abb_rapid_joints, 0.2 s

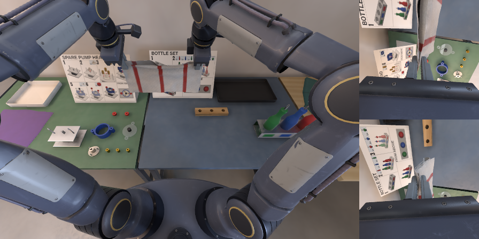R joints -26 24 10 73 -33 78 -53, 519 -68 414, 36 0 -93, -93 0 -36, 7. L joints -10 14 9 77 -28 75 -72, 521 207 415, 37 0 -93, -93 1 -37, 7. Torso joints 571. Base. Head 0 55. Camera 44 0 734, 57 0 -82, 0 -100 0
T_ROB_R: MoveAbsJ [-26.1,24.1,9.9,72.6,-32.9,78.1,-53.4], vmax, fine, tool0;
T_ROB_R: g_MoveTo 6.8;
T_ROB_L: MoveAbsJ [-9.6,14.1,8.9,77.1,-27.7,74.7,-72.2], vmax, fine, tool0;
T_ROB_L: g_MoveTo 7.4;
Set_torso [571.1];
Set_base [0.0,0.0,0.0];
Set_head [-0.1,55.1];

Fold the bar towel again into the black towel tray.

T_ROB_R: MoveAbsJ [-26.7,24.2,10.1,70.4,-33.2,79.7,-53.9], vmax, fine, tool0;
T_ROB_R: g_MoveTo 5.2;
T_ROB_L: MoveAbsJ [-10.0,14.2,9.1,75.1,-27.7,76.1,-72.3], vmax, fine, tool0;
T_ROB_L: g_MoveTo 6.2;
Set_base [0.1,-0.1,0.0];
Set_head [0.1,55.0];
